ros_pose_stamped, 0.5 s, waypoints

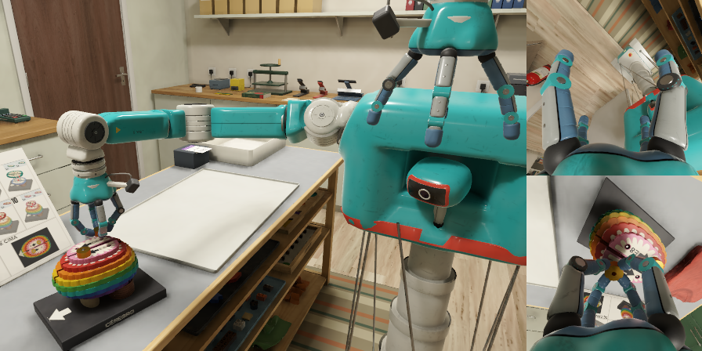R 420 -623 168, -1 0 -100, 88 -47 0, 18, tips 0 -16 120, 16 0 120, 0 15 120, -16 0 120. L 418 -18 457, 0 0 -100, 0 -100 0, 126, tips 0 73 123, 73 0 123, 0 -73 123, -73 0 123. Base. Camera 895 -7 550, -84 -42 -35, -45 89 1
right_pose: {position: {x: 0.4204, y: -0.6230, z: 0.1677}, orientation: {x: -0.857, y: -0.516, z: 0.003, w: 0.000}}
right_gripper: {position: 0.0181}
right_thumb: {thumb_x: 0.0000, thumb_y: -0.0164, thumb_z: 0.1204}
right_index: {index_x: 0.0160, index_y: 0.0000, index_z: 0.1203}
right_middle: {middle_x: 0.0000, middle_y: 0.0151, middle_z: 0.1202}
right_ring: {ring_x: -0.0155, ring_y: 0.0000, ring_z: 0.1204}
left_pose: {position: {x: 0.4183, y: -0.0181, z: 0.4571}, orientation: {x: 1.000, y: 0.000, z: 0.000, w: 0.002}}
left_gripper: {position: 0.1261}
left_thumb: {thumb_x: 0.0000, thumb_y: 0.0727, thumb_z: 0.1231}
left_index: {index_x: 0.0728, index_y: 0.0000, index_z: 0.1231}
left_middle: {middle_x: 0.0000, middle_y: -0.0728, middle_z: 0.1231}
left_ring: {ring_x: -0.0728, ring_y: 0.0000, ring_z: 0.1231}
base: {forward: 0.0000, left: 0.0000, turn_left: 0.000}

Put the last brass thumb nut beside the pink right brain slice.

right_pose: {position: {x: 0.4201, y: -0.6230, z: 0.1626}, orientation: {x: -0.857, y: -0.516, z: 0.003, w: 0.000}}
right_gripper: {position: 0.0034}
right_thumb: {thumb_x: 0.0000, thumb_y: 0.0105, thumb_z: 0.1007}
right_index: {index_x: -0.0220, index_y: -0.0020, index_z: 0.0873}
right_middle: {middle_x: 0.0000, middle_y: -0.0219, middle_z: 0.0887}
right_ring: {ring_x: 0.0225, ring_y: -0.0020, ring_z: 0.0864}
left_pose: {position: {x: 0.4182, y: -0.0181, z: 0.4571}, orientation: {x: 1.000, y: 0.000, z: 0.000, w: 0.002}}
